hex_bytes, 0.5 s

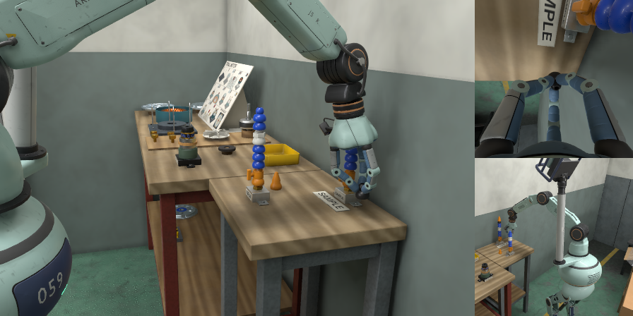R 257 287 790, 22 98 -2, 97 -22 -9, 10, tips 0 -8 145, 12 6 146, -15 9 146. Base. Camera 1162, 0 28 96, 100 -1 0

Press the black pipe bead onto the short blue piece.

97E5632D988980B806E91800800800800800800800800800800800800
